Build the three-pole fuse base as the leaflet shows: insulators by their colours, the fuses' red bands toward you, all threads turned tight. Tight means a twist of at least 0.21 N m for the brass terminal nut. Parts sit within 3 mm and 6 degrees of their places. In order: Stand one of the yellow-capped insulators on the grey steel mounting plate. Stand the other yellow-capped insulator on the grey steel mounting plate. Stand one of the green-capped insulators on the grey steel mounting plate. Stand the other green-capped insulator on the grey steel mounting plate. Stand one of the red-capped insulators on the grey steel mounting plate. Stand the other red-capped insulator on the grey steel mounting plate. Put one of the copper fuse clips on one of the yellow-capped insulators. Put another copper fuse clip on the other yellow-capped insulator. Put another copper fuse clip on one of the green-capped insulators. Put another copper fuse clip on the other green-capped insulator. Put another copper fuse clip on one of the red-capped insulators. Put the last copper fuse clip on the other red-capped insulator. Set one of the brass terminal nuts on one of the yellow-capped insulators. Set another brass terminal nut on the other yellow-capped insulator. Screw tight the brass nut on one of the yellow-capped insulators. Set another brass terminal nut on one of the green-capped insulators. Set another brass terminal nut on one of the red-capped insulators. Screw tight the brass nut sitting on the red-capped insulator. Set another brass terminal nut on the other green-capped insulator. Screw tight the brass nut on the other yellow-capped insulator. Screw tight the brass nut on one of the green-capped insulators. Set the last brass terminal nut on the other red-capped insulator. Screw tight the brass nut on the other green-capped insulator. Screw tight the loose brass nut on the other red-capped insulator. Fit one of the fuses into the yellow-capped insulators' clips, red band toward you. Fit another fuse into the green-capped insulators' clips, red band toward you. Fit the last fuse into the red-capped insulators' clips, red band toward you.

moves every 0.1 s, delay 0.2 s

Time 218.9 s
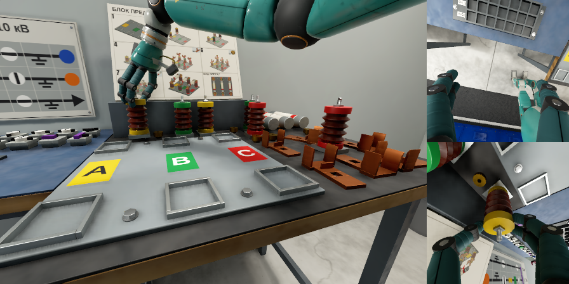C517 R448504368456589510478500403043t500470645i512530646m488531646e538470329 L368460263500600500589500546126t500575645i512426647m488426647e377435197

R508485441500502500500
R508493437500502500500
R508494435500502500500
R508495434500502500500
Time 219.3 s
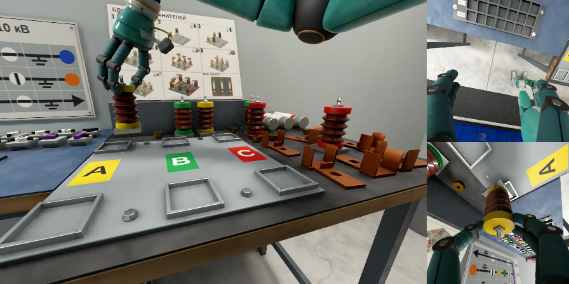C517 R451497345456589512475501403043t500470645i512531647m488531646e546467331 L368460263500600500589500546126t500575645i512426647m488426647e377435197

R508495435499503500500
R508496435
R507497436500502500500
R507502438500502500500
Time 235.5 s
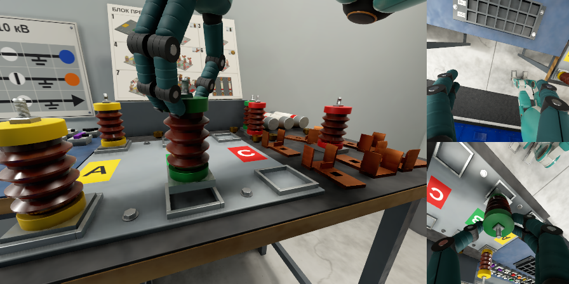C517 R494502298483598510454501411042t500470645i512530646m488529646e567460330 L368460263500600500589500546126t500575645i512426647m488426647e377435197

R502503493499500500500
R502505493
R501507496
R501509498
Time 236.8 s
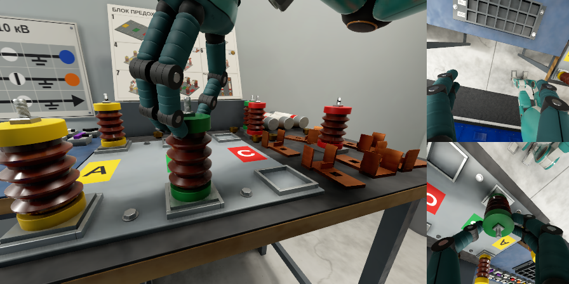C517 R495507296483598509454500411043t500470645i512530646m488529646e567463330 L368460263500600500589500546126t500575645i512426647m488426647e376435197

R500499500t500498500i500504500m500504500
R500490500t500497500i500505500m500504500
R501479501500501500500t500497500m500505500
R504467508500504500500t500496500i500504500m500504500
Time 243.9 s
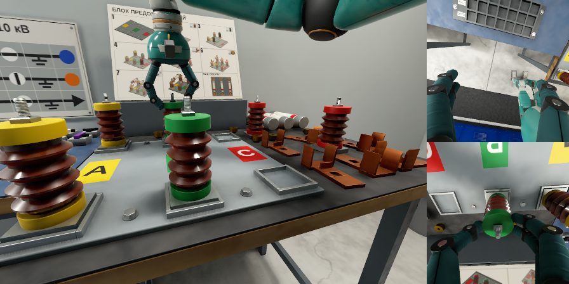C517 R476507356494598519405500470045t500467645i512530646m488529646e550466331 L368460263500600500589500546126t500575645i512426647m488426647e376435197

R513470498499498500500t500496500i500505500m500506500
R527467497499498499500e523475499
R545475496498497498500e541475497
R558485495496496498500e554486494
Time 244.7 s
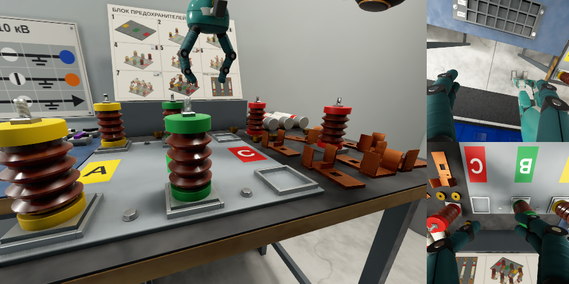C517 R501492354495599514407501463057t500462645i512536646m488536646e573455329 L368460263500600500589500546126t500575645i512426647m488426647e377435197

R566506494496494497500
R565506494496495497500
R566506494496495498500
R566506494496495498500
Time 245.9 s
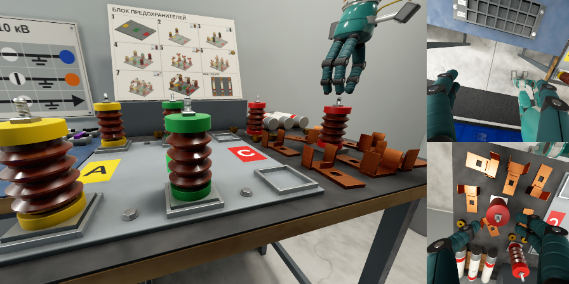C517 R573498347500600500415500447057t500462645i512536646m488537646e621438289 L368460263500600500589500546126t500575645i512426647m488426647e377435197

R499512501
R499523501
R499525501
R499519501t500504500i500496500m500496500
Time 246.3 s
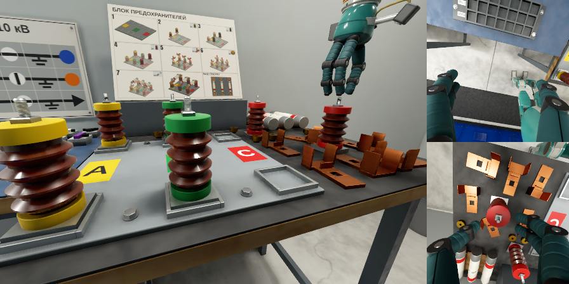C517 R573500347500600500415500447057t500462645i512536646m488537646e621439290 L368460263500600500589500546126t500575645i512426647m488426647e377435197

R499511500t500505500m500495500
R500504500i500495500
Rt500505500i500496500m500495500
Rt500499500i500496500m500495500
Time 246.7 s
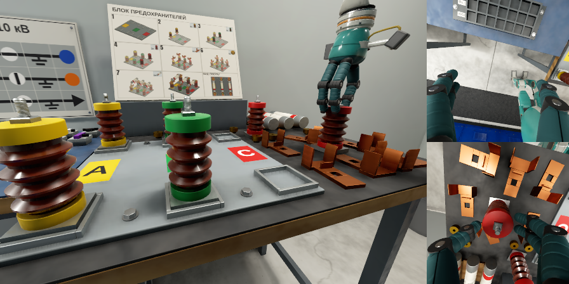C517 R572508347500600500415500447053t500464645i512534646m488534646e620440291 L368460263500600500589500546126t500575645i512426647m488426647e377435197

Rt500499500i500496500m500495500
Rt500501500i500500501m500499500
Rt500513497i500492498m500492498
Rt500526493i500483496m500483495
Rt500533488i500475492m500475492
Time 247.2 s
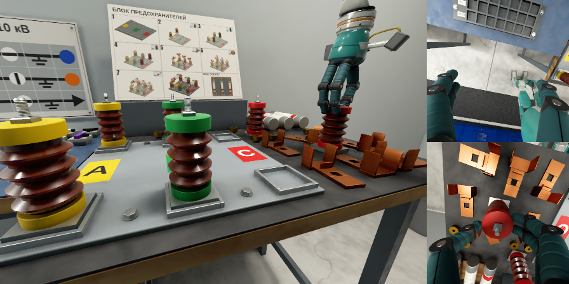C517 R573508347500600500415500447047t500466645i512531647m488530647e620440291 L368460263500600500589500546126t500575645i512426647m488426647e377435197

R500500500
R500494500t500532488i500474492m500474492
R500484499
R497471498
R494460494
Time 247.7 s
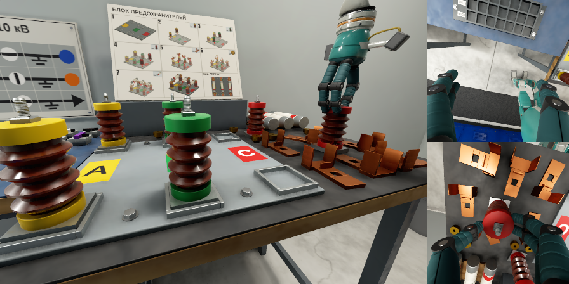C517 R573508347500600500415500447042t500469645i512529646m488529646e620439291 L368460263500600500589500546126t500575645i512426647m488426647e376435197

R483463485
R467476472500501500500
R454490461500501500500
R450498457
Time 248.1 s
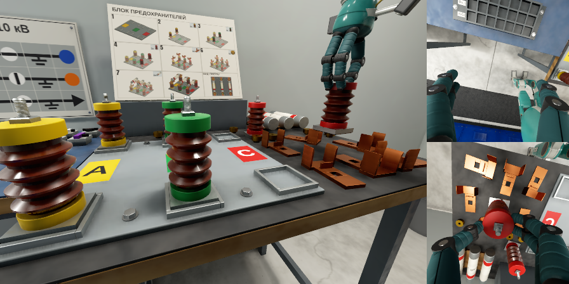C517 R569494344500600500415500447042t500469645i512529646m488529646e620438290 L368460263500600500589500546126t500575645i512426647m488426647e376435197

R448501456500501500500
R447502456500501501500e478518537
R450505458500501501500
R458509463
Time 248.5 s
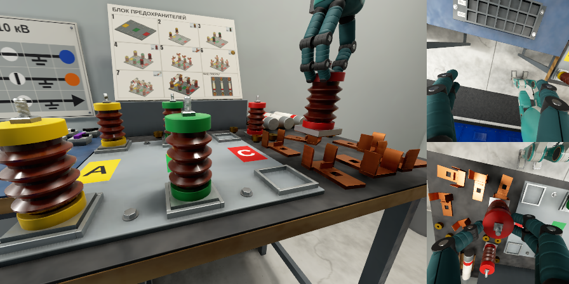C517 R548492326501600500415501448042t500469645i512529646m488529646e617443298 L368460263500600500589500546126t500575645i512426647m488426647e377435197

R470515474
R485518488
R496514497
R500506500
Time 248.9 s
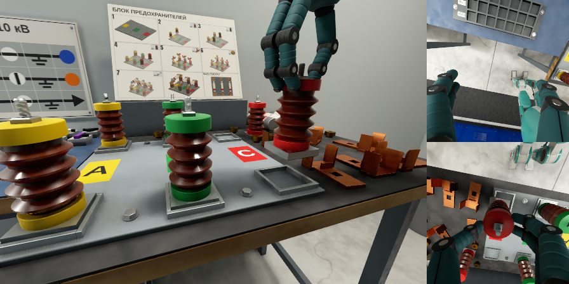C517 R531497310501600501414501448042t500470645i512529646m488529646e604450314 L368460263500600500589500546126t500575645i512426647m488426647e377435197

hold
hold
hold
R499501496
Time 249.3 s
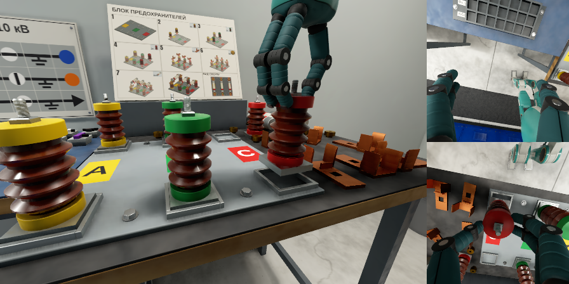C517 R530501309501600500414501449042t500470645i512529646m488529646e603452314 L368460263500600500589500546126t500575645i512426647m488426647e376435197

R498503493501501500500
R498505494
R499507497
R500508499
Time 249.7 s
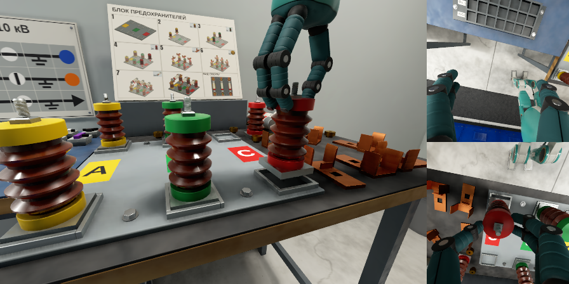C517 R529502308501600501414501449042t500470645i512529646m488529646e602453315 L368460263500600500589500546126t500575645i512426647m488426647e376435197

R500507499
R500504500
hold
R500500499
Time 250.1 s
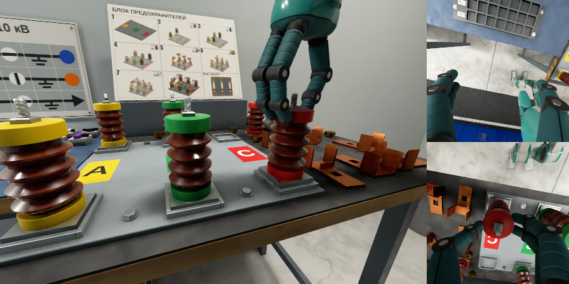C517 R529506307501600501414501449042t500470645i512529646m488529646e602454315 L368460263500600500589500546126t500575645i512426647m488426647e376435197

hold
R500501499t500524492i500480494m500480494
Rt500508498i500493499m500493499
R500500500t500499500i500501500m500501500
Rt500498500i500502500m500502500
R500498500t500498500i500504500m500504500
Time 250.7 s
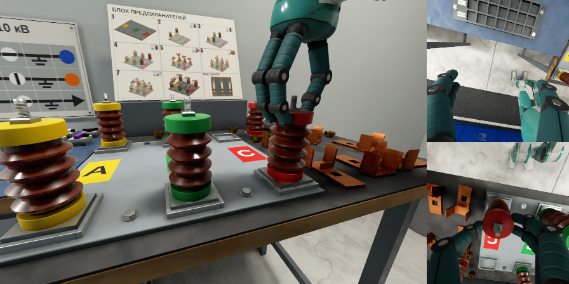C517 R529506307501600501414501449044t500468645i512529646m488529646e602454315 L368460263500600500589500546126t500575645i512426647m488426647e377435197

R500489500t500497500i500505500m500505500
R500478502t500497500i500505500m500506500
R501470515500502500500t500496500i500504500
R503469530499504500500t500498500i500503500
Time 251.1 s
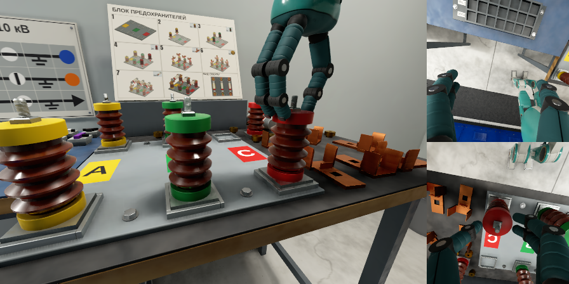C517 R529503307501600501414501449051t500465645i512533646m488533647e602453315 L368460263500600500589500546126t500575645i512426647m488426647e377435197

R504478548499505500500
R505489561500506500500
R506499567500506500500
R506505569500506500500
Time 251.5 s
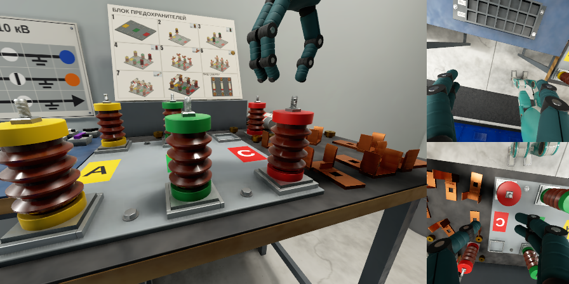C517 R530492323500600500411500455057t500462645i512536646m488536647e602451315 L368460263500600500589500546126t500575645i512426647m488426647e377435197

R506509569501507499500
R505510568501507499500e479508514
R505510567501506500500
R504508563501505500500
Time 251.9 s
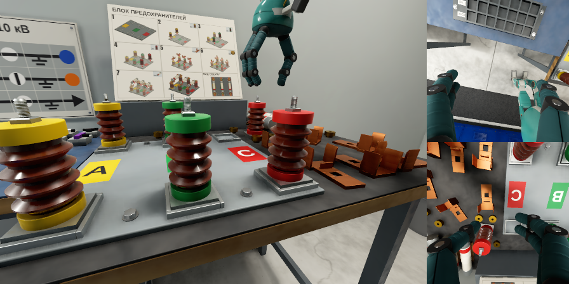C517 R532494353500600499407500464057t500462645i512537646m488536647e597456319 L368460263500600500589500546126t500575645i512426647m488426647e376435197

R504507548
R502505532501502499500
R501502516
R500501505
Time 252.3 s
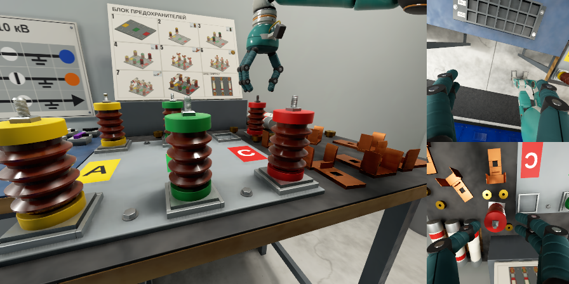C517 R534497377500600499405500469057t500462645i512537646m488536647e585458325 L368460263500600500589500546126t500575645i512426647m488426647e377435197

hold
R500500500501500500500
R500502500
R500512501
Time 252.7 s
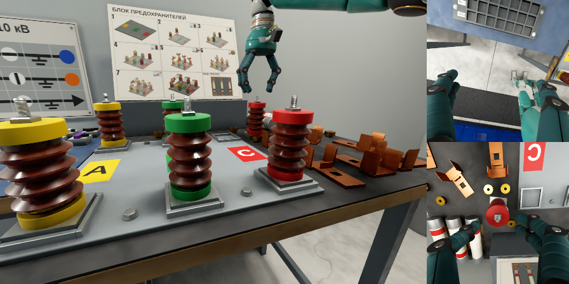C517 R534497380500600500405500470057t500462645i512537646m488536647e582459327 L368460263500600500589500546126t500575645i512426647m488426647e377435197

R500523502
R500525501
R500520500t500504500i500496500m500496500
R500512500501500501500t500505500i500495500m500495500
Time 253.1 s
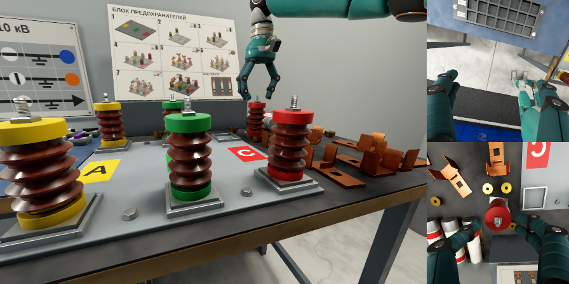C517 R534504380501600500405501470057t500462645i512537646m488536647e583461326 L368460263500600500589500546126t500575645i512426647m488426647e376435197

R500505500
Rt500505500i500495500m500495500
Rt500505500i500495500m500495500
Rt500499500m500495500
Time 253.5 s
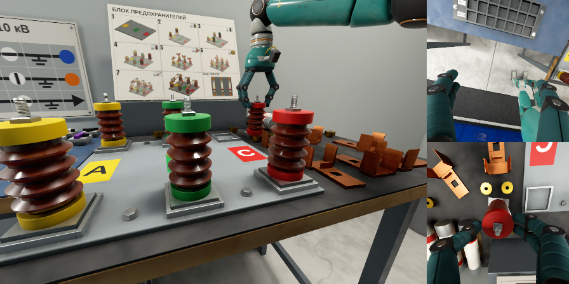C517 R534508380500600501405500470049t500466645i512533646m488532647e584463326 L368460263500600500589500546126t500575645i512426647m488426647e376435197

Rt500501500i500500501m500499500
Rt500513497i500492498m500491498
Rt500526492i500483495m500483495
R500498500t500534487i500475492m500476492
R500489500
R497478498500499500500t500532487i500475492m500475492
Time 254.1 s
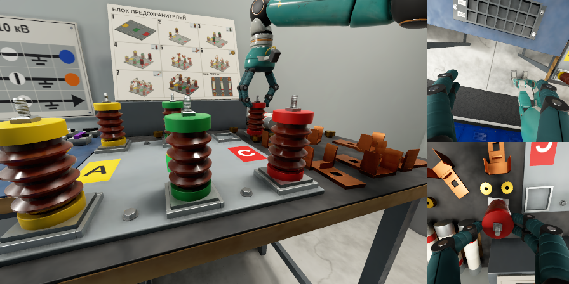C517 R534508380500600501405500470044t500468645i512529646m488529646e584463326 L368460263500600500589500546126t500575645i512426647m488426647e376435197

R486470494500497500500
R473471488500494500500e484486504
R459485483500493499500e479489505
R450501479500492499500e474498507
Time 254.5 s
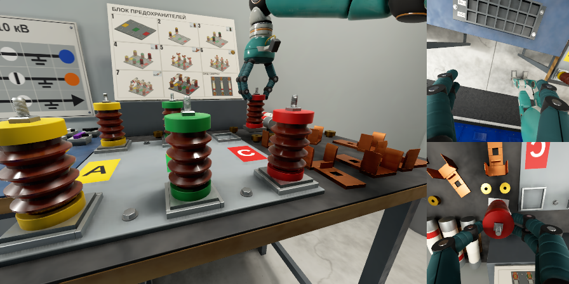C517 R532501379500600501405500468042t500470645i512529646m488529646e582460327 L368460263500600500589500546126t500575645i512426647m488426647e376435197

R457510482500494500500e478505506
R473507488500496500500e486504503
R489504494e494502501
R497501498
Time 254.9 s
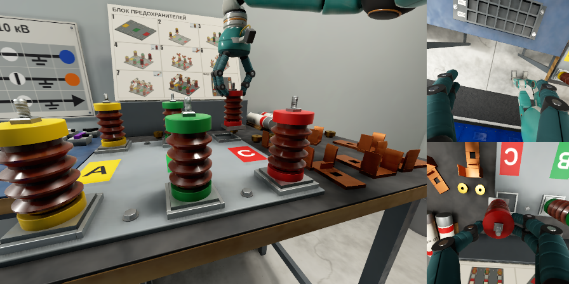C517 R513500371501600501409501458042t500470645i512529646m488529646e573459329 L368460263500600500589500546126t500575645i512426647m488426647e377435197

R500498500
hold
R500498499500500501500
R499500496
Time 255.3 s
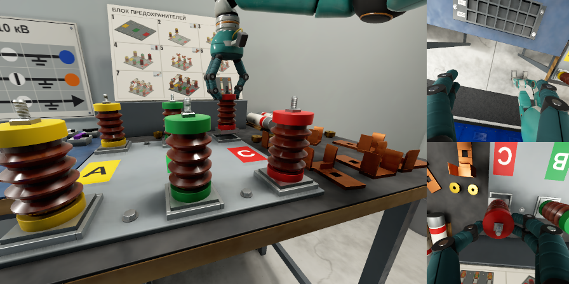C517 R510502369501600500410501457042t500470645i512529646m488529646e571460329 L368460263500600500589500546126t500575645i512426647m488426647e377435197

R499502494500500501500
R499504495
R499506497
R500508499
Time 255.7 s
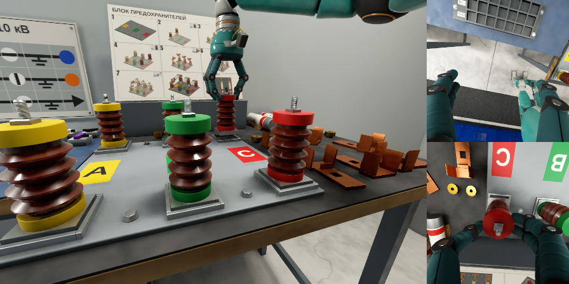C517 R510503368500600500410500457042t500470645i512529646m488529646e572460329 L368460263500600500589500546126t500575645i512426647m488426647e377435197

R500508500
hold
hold
hold
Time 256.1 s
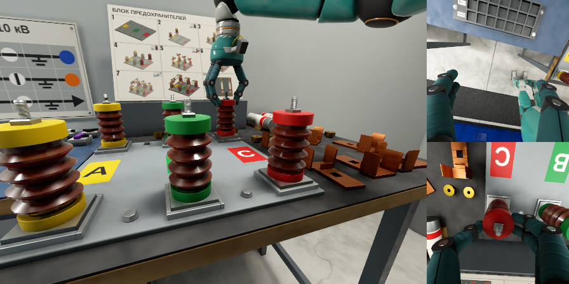C517 R510506367500600500410500457042t500470645i512529646m488529646e573462329 L368460263500600500589500546126t500575645i512426647m488426647e377435197

R500500500t500524492i500480495m500480495
Rt500508498i500493499m500493499
Rt500499500i500501500m500501500
R500498500500499500500t500498500i500502500m500502500
R500489500500497500500t500498500i500503500m500503500
R501478499500491500500t500501500i500501500m500501500
R508469499500475500500t500496500i500505500m500506500
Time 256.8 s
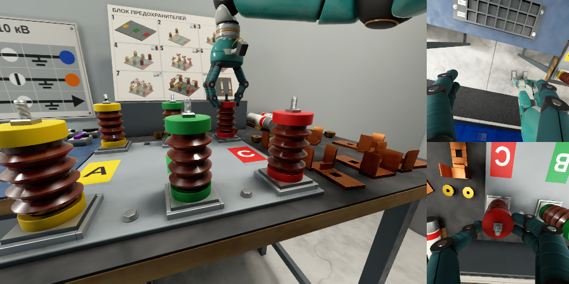C517 R510507367499600500410500456047t500467645i512531647m488530647e573462329 L368460263500600500589500546126t500575645i512426647m488426647e377435197

R518467499500458499500t500495500i500506500m500506500e511478495
R529478498500449499500m500506500e522482492
R537492497499446499500t500497500e529491490
R539502498499444499500
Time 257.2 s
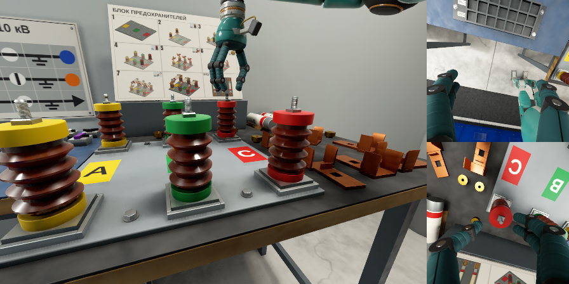C517 R514494367499600500432500427053t500464645i512535647m488535647e575455328 L368460263500600500589500546126t500575645i512426647m488426647e377435197

R537509498500444500500
R534514498500444500500
R533514498500444499500
R532515498499445499500
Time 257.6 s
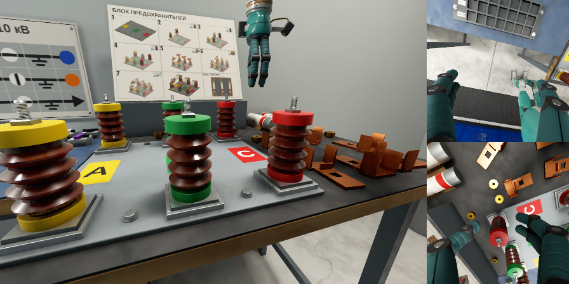C517 R530494366499600500508500400059t500462645i512538647m488538647e588454323 L368460263500600500589500546126t500575645i512426647m488426647e377435197

R532516498499445499500
R532518498500444499500
R532518498500444500500
R533519498499444500500
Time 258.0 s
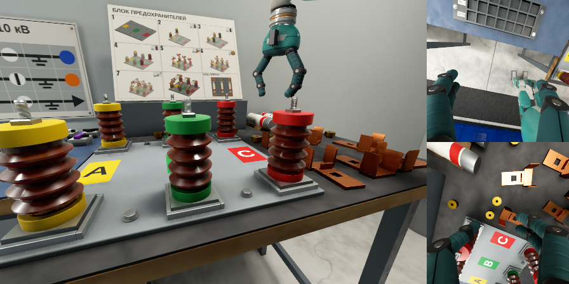C517 R544501365500600500579500439059t500462645i512538647m488538647e600455317 L368460263500600500589500546126t500575645i512426647m488426647e377435197

R535520498499443500500
R536521498500444499500
R536520498500449499500
R530517498500461500500
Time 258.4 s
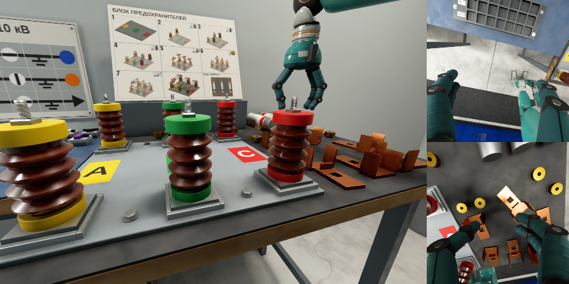C517 R559509364500600500598500519059t500461645i512538647m488538647e609454310 L368460263500600500589500546126t500575645i512426647m488426647e377435197

R522512499500475500500
R511506500500487500500
hold
R500500500
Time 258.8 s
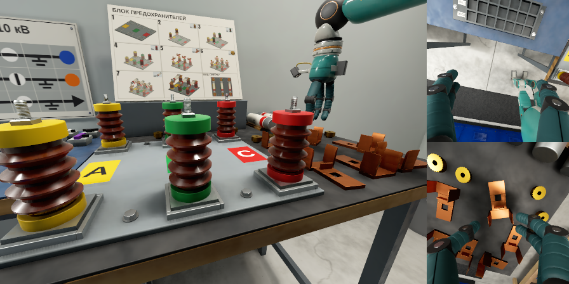C517 R572517364500600500571499570059t500461645i512538647m488538647e615451303 L368460263500600500589500546126t500575645i512426647m488426647e377435197

hold
R500502500
R500511500
R501520500499501500500
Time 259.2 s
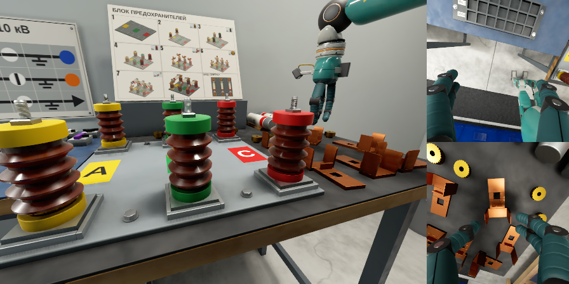C517 R573517364500600500569500573059t500461645i512538647m488538647e615450303 L368460263500600500589500546126t500575645i512426647m488426647e377435197

R501522500
R500517500t500504500i500496500m500496500
R500510500t500505500i500495500m500495500
R500504500m500495500
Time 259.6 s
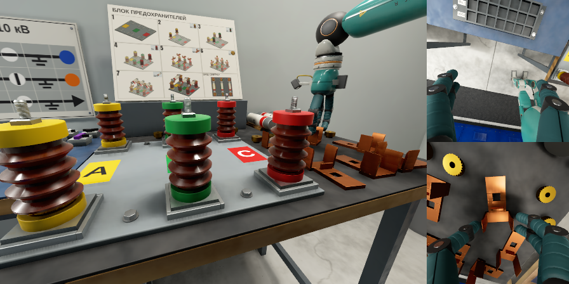C517 R573525364500600499569500572059t500462645i512538647m488538647e615452304 L368460263500600500589500546126t500575645i512426647m488426647e377435197

R500501500t500505500i500495500m500495500
Rt500501500i500495500m500495500
Rt500499500i500499500m500499500
Rt500511498i500492498m500491498
Rt500525493i500483496m500483496
Rt500534488i500476493m500475493
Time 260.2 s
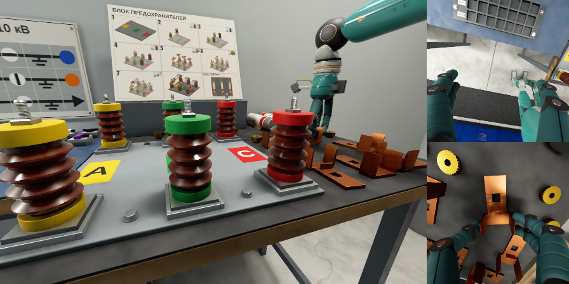C517 R573527364500600500569500572050t500465645i512532647m488532647e615453304 L368460263500600500589500546126t500575645i512426647m488426647e377435197

R499498500t500532488i500476493
R496491499t500532487i500474492m500474492
R491480498500502500500t500532488
R480465496500504500500
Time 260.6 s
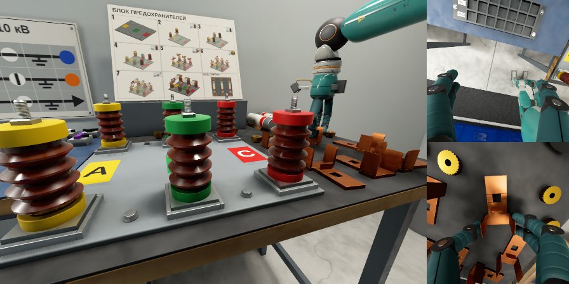C517 R573526363500600499569500572046t500469645i512531646m488531646e615453304 L368460263500600500589500546126t500575645i512426647m488426647e377435197

R468454493500506500500
R461454491501506500500
R459459491501507500500e484499515
R455464490500507501500
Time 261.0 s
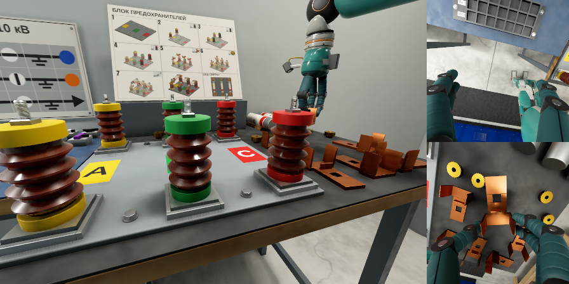C517 R562510361500600500574500567045t500469645i512531646m488531646e613452306 L368460263500600500589500546126t500575645i512426647m488426647e377435197

R450466490500508501500
R444470488500508500500
R439473487500509500500
R435479486500508501500e453492525
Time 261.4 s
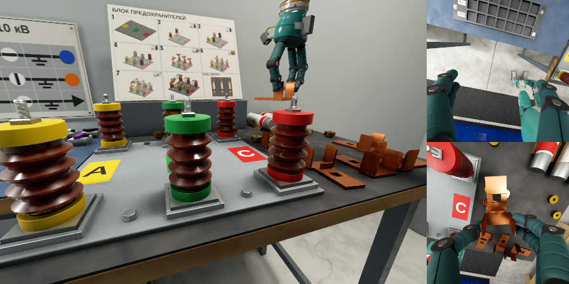C517 R542495357500600500581500558045t500469645i512531646m488531646e604453314 L368460263500600500589500546126t500575645i512426647m488426647e376435197

R434487486500507501500e452484519
R432493485500507500500e449483516
R432499486500507500500e445489513 Le501501500
R432501486500507500500e442495510
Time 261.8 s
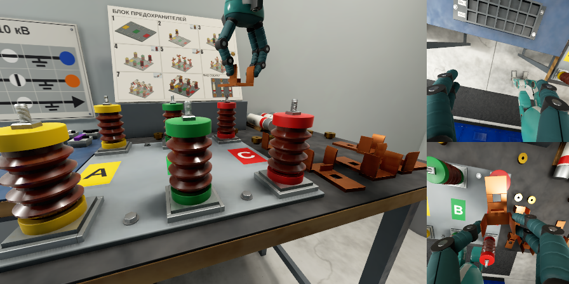C517 R513488350500600500587500549045t500469645i512531646m488531646e583452325 L368461263500600500589500546126t500575645i512426647m488426647e377435197

R432501485500506501500e440498506 L500499500500500500500
R432501485501506501500 L500499500
R432504485501507501500
R434504485500506500500
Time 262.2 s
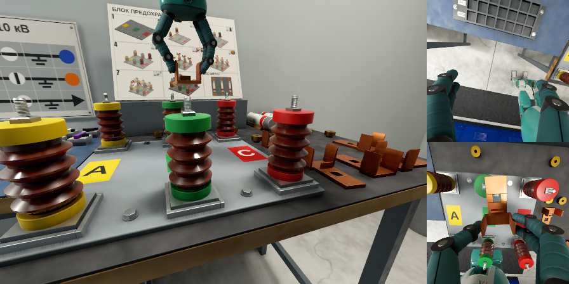C517 R484488344500600499592500540045t500469645i512531646m488531646e557447329 L368460263500600500589500546126t500575645i512426647m488426647e377434197

R438503486500505500500
R453503489501504501500
R469502493501503501500
R486500498
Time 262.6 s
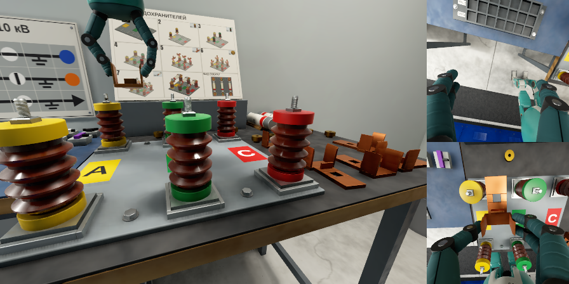C517 R456490338501600499595499531045t500469645i512531646m488531646e529447325 L368460263500600500589500546126t500575645i512426647m488426647e377434197

hold
R500499500
hold
R499500499
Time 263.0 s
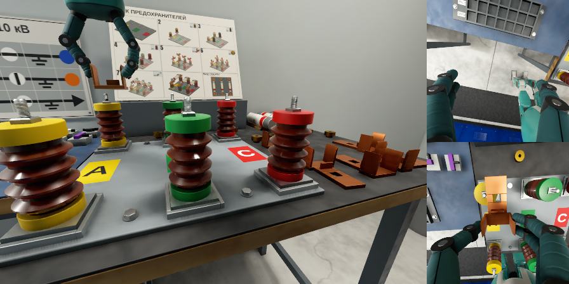C517 R450490337500600500596500530045t500469645i512531646m488531646e521447321 L368460263500600500589500546126t500575645i512426647m488426647e377434197

R494500499501500500500
R488501498502500500500
R486502497
R488504497502500500500
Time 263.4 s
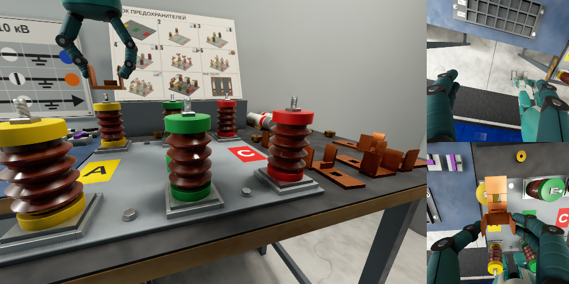C517 R448490336500600501595500530045t500469645i512531646m488531646e520447321 L368460263500600500589500546126t500575645i512426647m488426647e377434197

R493509499
R497513500
R500515500
R501512500
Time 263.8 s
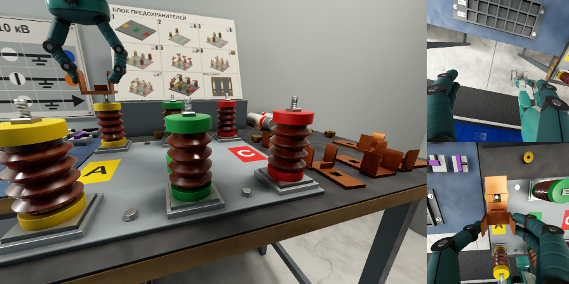C517 R444494336500600503595499530045t500469645i512531646m488531646e515448318 L368460263500600500589500546126t500575645i512426647m488426647e377434197

R500506500
R500501500
hold
hold
